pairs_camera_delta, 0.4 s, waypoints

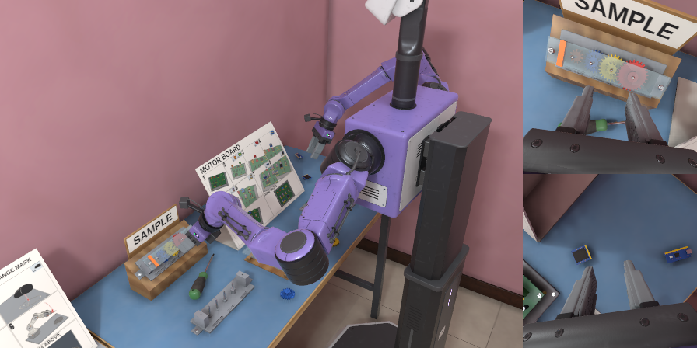R 209 -86 1893, -39 83 40, -27 -52 81, 39. L -211 199 1352, -54 53 65, 44 -48 76, 45. Base. Camera 987, -4 -86 -51

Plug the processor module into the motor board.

R: position x=-21 y=-23 z=+42 rotation rx=+2.4 ry=+22.8 rz=+19.0 | L: position x=+0 y=+0 z=+0 | base forward=+0 left=+0 turn_left=+0.0
